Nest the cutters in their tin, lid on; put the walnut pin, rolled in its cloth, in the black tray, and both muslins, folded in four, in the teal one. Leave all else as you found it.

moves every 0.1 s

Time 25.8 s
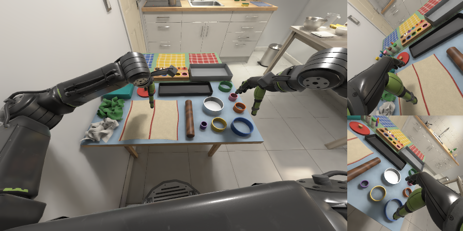C552 R571579332500600501488499599096t515488623i521606624m504606625r487607622l472604602e629533253 L474588350500600500514500401096t515512623i521394624m504394625r487393622l472396602e406557299

R499499499 L499499499
B500496498
B499485492
B498472485
B497460480
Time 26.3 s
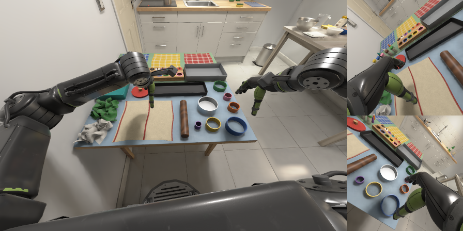C553 R572582336501600501486500599096t515488623i521606624m504606625r487607622l472604602e633537258 L474592352501600500515500401096t515512623i521394624m504394625r487393622l472396602e409561301

B496453476
B496451474
B496453476
B497460480
B498472485
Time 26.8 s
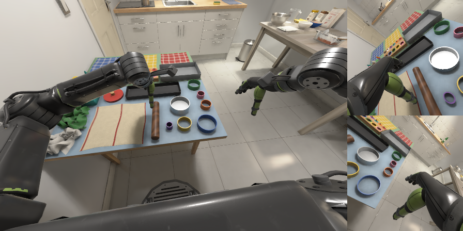C552 R576581331500600501488499599096t515488623i521606624m504606625r487607622l472604602e631535254 L478590349500600500514500401096t515512623i521394624m504394625r487393622l472396602e408559298

B499486492
hold
hold
hold
hold
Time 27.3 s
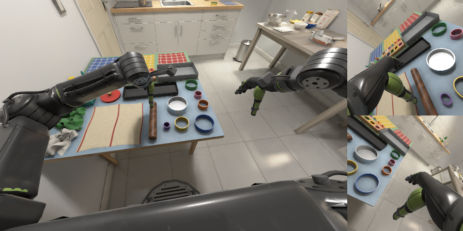C552 R574581332500600501487500599096t515488623i521606624m504606625r487607622l472604602e633536254 L476590349501600500514500401096t515512623i521394624m504394625r487393622l472396602e410559298

hold
hold
hold
hold
hold
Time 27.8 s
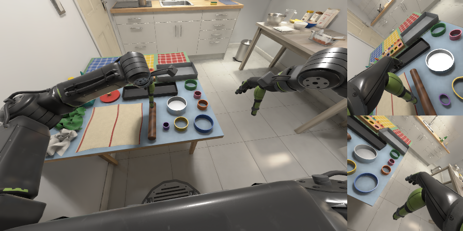C553 R572582332500600501487499599096t515488623i521606624m504606625r487607622l472604602e631536254 L474591349500600500515500401096t515512623i521394624m504394625r487393622l472396602e408560298

hold
Rt500499499i500502499
Rt500492497i500509496m500505498r500502499
Rt498485492i500514492m500514492r500510495l499505497
Rt499481488i500521486m500516489r500514491l499511492
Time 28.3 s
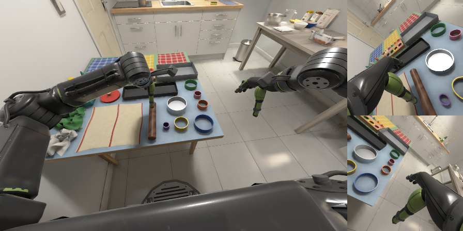C553 R572582332500600501487499599096t514477618i521614621m504615621r487613619l471607601e631536254 L475591349500600500515500401096t515512623i521394624m504394625r487393622l472396602e408560298

Rt499484487i500519485m500515488r500520485l498518484
Rt501490491m500512490l499513487
Rt501495495
Rt501498498r500504497l499505494
Rt500501500i500498501m500499501r500499501l500502498
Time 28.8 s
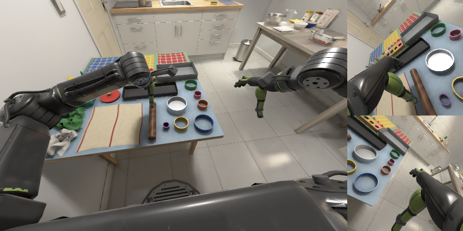C553 R572582332500600501487499599096t515464607i521630607m504630609r487630605l469624584e631536254 L475591349500600500515500401096t515512623i521394624m504394625r487393622l472396602e408560298

R498499499t500509508i500487511m500488510r500488510l502493508 L497499499
R496500499500499500500t500512510i500488510 L494499500
R492502500500498500500t500511508i500488508m500489508r500489508l502490510e500506507 L490499501
R489504500500497500500t500508504i500494503l501495504e499504509 L485499502
R485506501500497500500t500506503i500493503m500497500l500497503e498497511 L479499503
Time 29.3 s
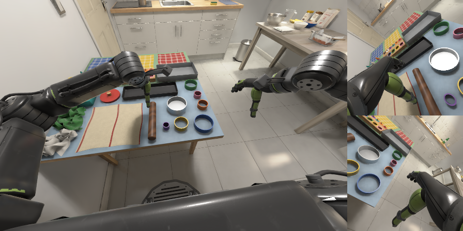C553 R569584332500600500483500599096t515478617i521615618m504616619r487616616l472612596e631538257 L470591350500600500514500401096t515512623i521394624m504394625r487393622l472396602e405560296

R482508501500496500500t500495497i500499501m500499501e495485512 L475499503
R478510501500495500500t500496498e490472515 L470499504
R474511502500494500500t500498499 L465500505
R472512502500493500500t500502501 L462500506
R472513502500493500500t500509504i500497501m500497500 L461500507
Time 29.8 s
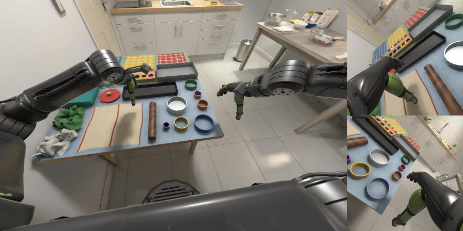C553 R557590334501600500474500597096t515476617i521614619m504616620r487616616l472613596e625524267 L454592353500600500514500401096t515512623i521394624m504394625r487393622l472396602e394561288

R473513502500493501500t501520507i500489504m500493502 L462499507
R473512502500493501500t500501501i500501500m500501500 L462499506
R474513501500493501500t500495498 L462499506
R475514501501493500500t500490496m500504499 L462499506e484497482
R479516502501495500500 L463500506e486495484
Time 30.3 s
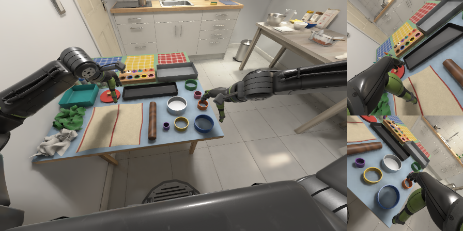C553 R542599335500600500460500592096t515480618i521614619m504615620r487616616l472613596e615517282 L431592357500600500515500401096t515512623i521394624m504394625r487393622l472396602e384561278

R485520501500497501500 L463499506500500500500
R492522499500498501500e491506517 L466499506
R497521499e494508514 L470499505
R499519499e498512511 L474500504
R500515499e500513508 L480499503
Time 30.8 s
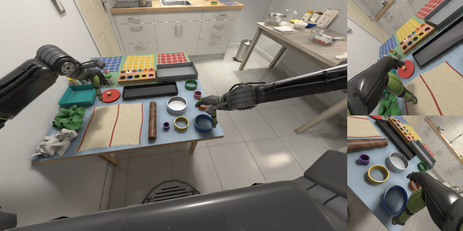C552 R540609336500600500458500591096t515479618i521615619m504615620r487616616l472613596e612520291 L416591361500600500514500401096t515512623i521394624m504394625r487393622l472396602e381558272

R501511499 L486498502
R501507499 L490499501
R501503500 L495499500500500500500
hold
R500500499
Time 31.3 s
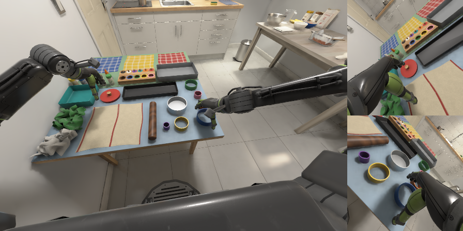C552 R540612336500600500458500591096t515479618i521615619m504615620r487616616l472613596e612523292 L412591362500600500514500401096t515512623i521394624m504394625r487393622l472396602e380558271

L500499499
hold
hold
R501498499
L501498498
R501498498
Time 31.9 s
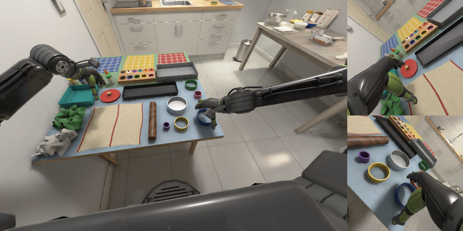C552 R540612336500600500458500591096t515479618i521615619m504615620r487616616l472613596e612523292 L412591361500600500514500401096t515512623i521394624m504394625r487393622l472396602e380558271

hold
R500499499
hold
R500498500
R500495500500499500500
R500490500
R501484501500498500500
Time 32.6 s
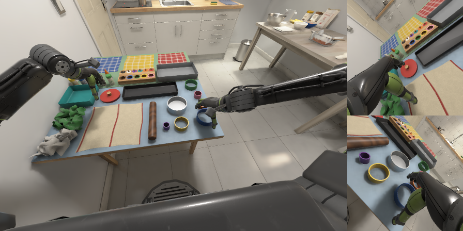C552 R540611336500600500457500590096t515479618i521615619m504615620r487616616l472613596e612521291 L412591361500600500514500401096t515512623i521394624m504394625r487393622l472396602e380558271

R501479502500497500500
R501477503500497500500
R501478503500497500500
R501483502500497500500
R500489501
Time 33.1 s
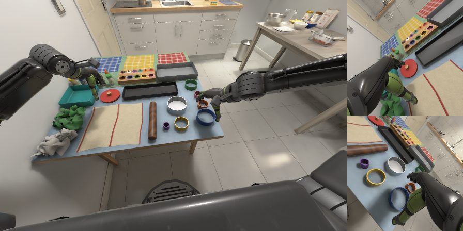C552 R541600338500600500453500588096t515479618i521615619m504615620r487616616l472613596e611512286 L412591361500600500514500401096t515512623i521394624m504394625r487393622l472396602e380558271

R500494500
hold
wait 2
R501499499
R504498501501501499500
R509496503502502499500
